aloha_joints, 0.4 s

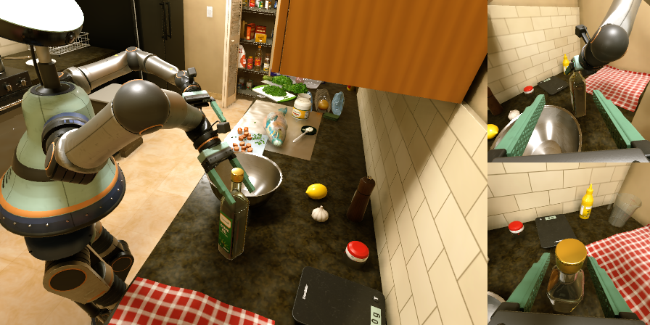R joints -29 139 28 128 -102 97 137, 393 -409 232, 24 -78 -57, -96 -29 -1, 61. L joints 102 25 -96 97 -22 22 -60, 423 -150 303, -1 -97 -24, -100 2 0, 79. Torso joints 394. Camera 79 -895 715, 45 70 -56, 87 -49 8
[1.781, 0.429, -1.677, 1.701, -0.390, 0.382, -1.044, 0.98, -0.504, 2.420, 0.497, 2.226, -1.773, 1.689, 2.383, 0.76, 0.394]

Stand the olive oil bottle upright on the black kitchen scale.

[1.780, 0.429, -1.676, 1.699, -0.390, 0.384, -1.044, 0.98, -0.503, 2.425, 0.501, 2.226, -1.768, 1.690, 2.383, 0.55, 0.394]
